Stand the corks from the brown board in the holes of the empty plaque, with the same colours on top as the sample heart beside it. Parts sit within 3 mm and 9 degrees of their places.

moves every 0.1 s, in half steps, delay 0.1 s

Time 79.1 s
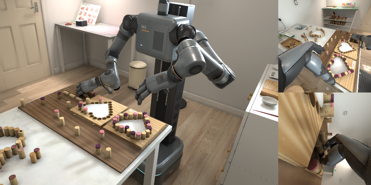C528 R420661540438564546432486428009t517528623i525564625m506544575r487540567e459624624 L520599434499586551597489521096t517513622i529394623m506393625r482393621e601592470

Rt500503500i500496500
Rt500501500i500499500
R500498500t501505499i500495498m500500499r500500499
R502484498498500498500t501509498i499492497m500500497r500500497e492496499
R507466493495500495500t501510497i499491497
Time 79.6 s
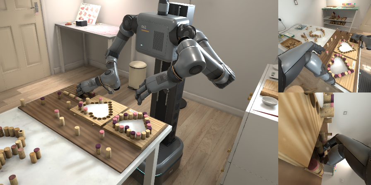C528 R420660540439565546432486428007t517529624i525562624m506544574r487540566e458624624 L520599434499586551597489521096t517513622i529394623m506393625r482393621e601592470

R521440477488500483500t501510497i499491497m500500497r500500497
R535418459480500470500m500500497r500500497
R550412446473500459500m500500497r500500497
R559422436468498452500t502509498m500500497r500500497e523520443
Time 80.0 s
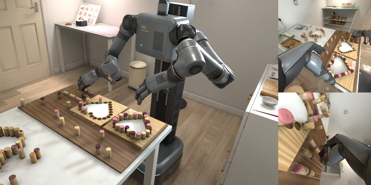C528 R428645532454582535429490430006t516530623i525562624m506544570r487540562e460626618 L520599434499586551597489521096t517513622i529394623m506393625r482393621e601592470

R562446432465498448500e531522442
R562472430463500448500m500500497r500501497e542522449
R562492432463500448500e550520460
R562500432463498448500
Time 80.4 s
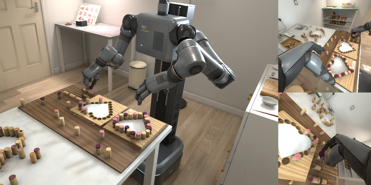C528 R443638515490599510428500431006t516530623i525562624m506544567r487541558e469631607 L520599434499586551597489521096t517513622i529394623m506393625r482393621e601592470

R562504432463498448500m500500497r500501498e536512480
R562506432463498448500e517506492
R562510430463498448500e506502501
R562518432463498448500t503509498m500501499r500501500e503500510
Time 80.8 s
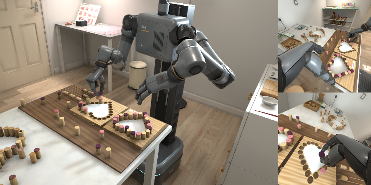C528 R458639499529594483431509429006t516530623i525562624m506544564r487542556e474633604 L520599434499586551597489521096t517513622i529394623m506393625r482393621e601592470

R555538441468500453500e508502517
R545556452475500463500e522506517
R529552472485500478500e524506513
R513538488493500491500
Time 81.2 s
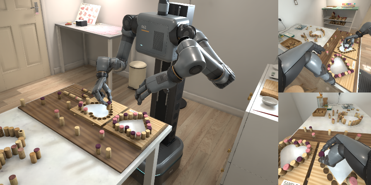C528 R469648488554578468434515426007t517530623i525562624m506545563r486543557e477633606 L520599434499586551597489521096t517513622i529394623m506393625r482393621e601592470

R504522498
R500508500498500500500
hold
hold
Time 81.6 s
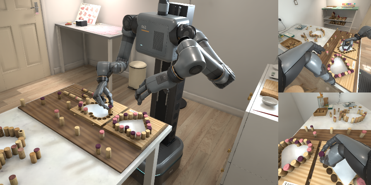C528 R469650487555577467434514426007t517530623i525562624m506545563r486543557e478634607 L520599434499586551597489521096t517513622i529394623m506393625r482393621e601592470

R502504500504500500500e490498499
R504508500508500499500e481496496
R502512500e488498497
R500512500
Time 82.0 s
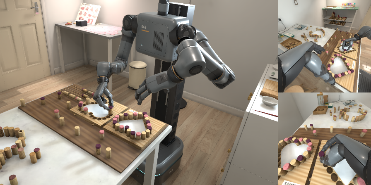C528 R470652487555578469434517427007t517530623i525562624m506545563r486543557e476633606 L520599434499586551597489521096t517513622i529394623m506393625r482393621e601592470

R500514500
R500514500
R500514500
R500512500
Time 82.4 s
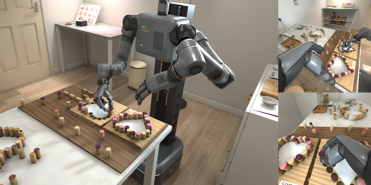C528 R470655487555578469434517426007t517530623i525562624m506545563r486543557e476633607 L520599434499586551597489521096t517513622i529394623m506393625r482393621e601592470

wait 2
Rt501507498i499493498
Rt500502499i500498499
Rt500499500i500501500
Rt500499500i500501500
Rt500498500i500502500
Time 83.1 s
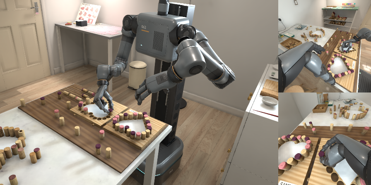C528 R470656487555578469434517427009t517529623i525563624m506545563r486543557e476633607 L520599434499586551597489521096t517513622i529394623m506393625r482393621e601592470

Rt500498500i500502500
Rt500495500i500505500m500500502r500499501
Rm500500506r500499505
Ri500504500m500498507r500499505
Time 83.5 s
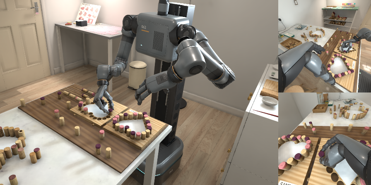C528 R470656487555578469434517427014t516525623i525566624m506545564r487542557e477633607 L520599434499586551597489521096t517513622i529394623m506393625r482393621e601592470

Rm500499507r500499505
Rm500500506r500499505
R500498500r500499505
hold
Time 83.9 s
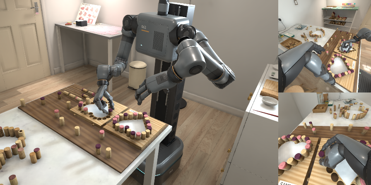C528 R470656487555578469434517427017t516523623i526569624m506544573r487541564e476633607 L520599434499586551597489521096t517513622i529394623m506393625r482393621e601592470

R498496500m500500501
R498494502
R497482504
R493468509t500499500i500501500
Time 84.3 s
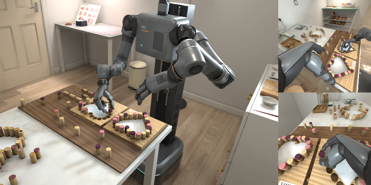C528 R470654488555578469434517426017t516523623i526569624m506544574r487540567e476633607 L520599434499586551597489521096t517513622i529394623m506393625r482393621e601592470

R475452527500502502500
R456444550
R440460568500500502500
R429480579500500504500
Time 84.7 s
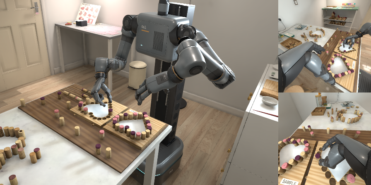C528 R463644495554578468433516427018t516522623i526570624m506544575r487540567e472632613 L520599434499586551597489521096t517513622i529394623m506393625r482393621e601592470

R424494584502502504500
R424498584502502504500
R423500582
R425502582500502504500
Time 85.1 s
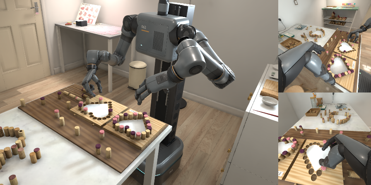C528 R446643513551580469432515428018t516522623i526570624m506544575r487540567e470628628 L520599434499586551597489521096t517513622i529394623m506393625r482393621e601592470

R426512584500502504500
R425526582500502504500
R434546570
R448562557502502502500
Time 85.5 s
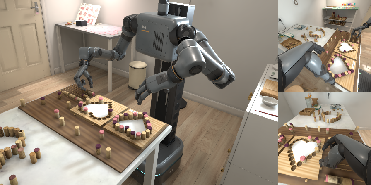C528 R430647531548582468431513429018t516522623i526570624m506544575r487540567e470624640 L520599434499586551597489521096t517513622i529394623m506393625r482393621e601592470

R468556534
R486538516500500502500
R497520504
hold
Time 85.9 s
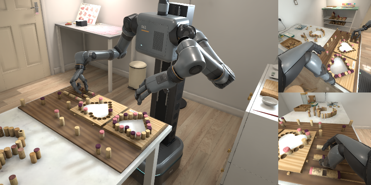C528 R424657538547582468430513429018t516522623i526570624m506544575r487540567e472623642 L519599434499586551597489521096t517513622i529394623m506393625r482393621e601592470

hold
hold
hold
R500506500
R500512498t501502500i500499500
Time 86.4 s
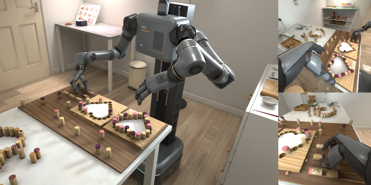C528 R424658538547582468430513429018t516522623i526570624m506544575r487540567e472623642 L520599434499586551597489521096t517513622i529394623m506393625r482393621e601592470

R500518498t501504500i500497500
R500518498
R500516500t500504500i500497500
R500512500t500503500i500497500
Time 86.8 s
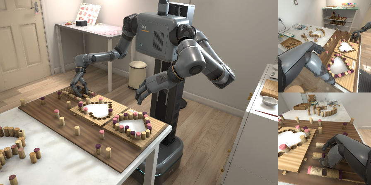C528 R424661537547582468430513429013t517526623i525567624m506544575r487540567e472624641 L520599434499586551597489521096t517513622i529394623m506393625r482393621e601592470

R500506500t500503500i500497500
Rt500503500i500497500
Rt500503500i500497500
Rt500503500i500497500
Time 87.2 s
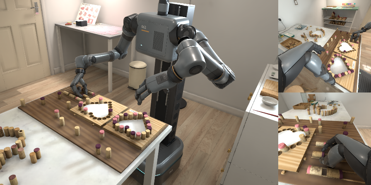C528 R424662537547582468430513429008t517529623i525564625m506544575r487540567e473624641 L520599434499586551597489521096t517513622i529394623m506393625r482393621e601592470

R500498500t500499500i500501500
R502484498502500502500t500503499i500497499r500500499
R505466491503498508500t500507498i499493498m500500497r500500497
R515438470509494523500t500510497i499491497
R526416448519490540500t501509498m500500497r500500497
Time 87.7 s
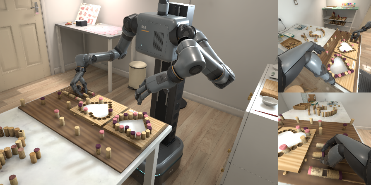C528 R424657536544585471431511429006t516530623i525563624m506544573r487540565e470624640 L519599434499586551597489521096t517513622i529394623m506393625r482393621e601592470

R536406427525488553500i499492498m500500497r500500497
R544412414528486563500m500500497r500500497
R547436410529486569500m500500497r500500497
R547462410529486571500t502509498i499491497m500500497r500500497
